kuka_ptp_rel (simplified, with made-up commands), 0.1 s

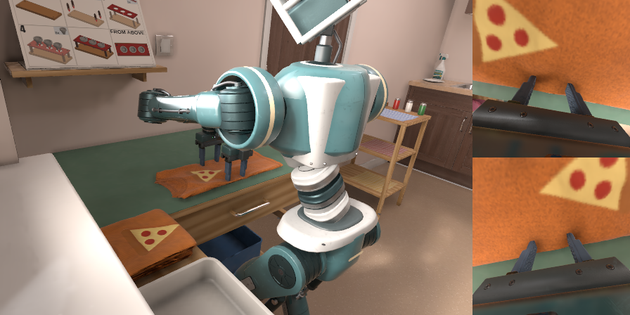R joints 78 7 -96 75 80 -80 -114, 473 24 18, 0 0 -100, -7 100 0, 60. L joints 80 17 -104 113 74 -79 103, 320 9 16, 1 1 -100, 7 -100 -1, 60. Torso joints 353. Base. Camera -465 638 516, 72 -57 -39, -60 -80 7

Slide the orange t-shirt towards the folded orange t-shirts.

R: PTP_REL {A1 0.00, A2 -0.01, A3 -0.01, A4 0.04, A5 -0.09, A6 0.08, A7 0.05}
L: PTP_REL {A1 -0.06, A2 0.03, A3 0.01, A4 0.04, A5 -0.12, A6 0.05, A7 0.27}
